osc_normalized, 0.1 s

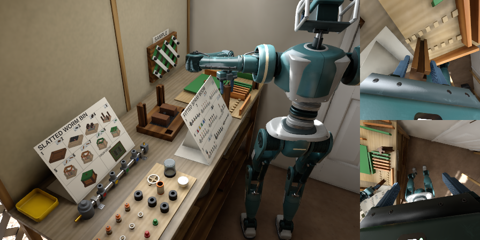R 404 -103 1332, 0 0 -100, 0 -100 0, 110. L 255 348 991, -17 -7 -98, 38 -92 0, 52. Base. Camera -1196 510 1835, 80 7 -59, 7 -100 -1

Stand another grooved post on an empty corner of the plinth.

[0.000, 0.000, 0.000, 0.000, 0.000, 0.000, -1.00, 0.000, 0.000, -0.003, 0.000, 0.001, -0.007, 0.79, 0.000, 0.000, 0.000]
